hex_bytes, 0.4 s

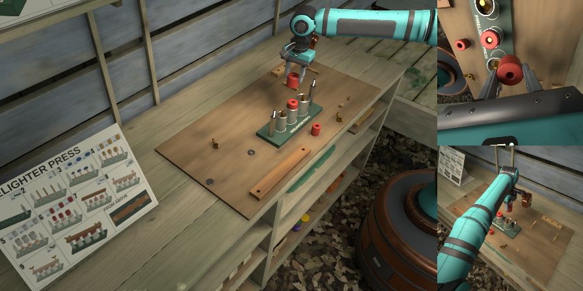R 285 770 1148, -1 100 0, -82 -1 57, 45. Camera 960, 0 70 71, 100 0 0

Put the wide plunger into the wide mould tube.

6FA69180880C7FB81FACA
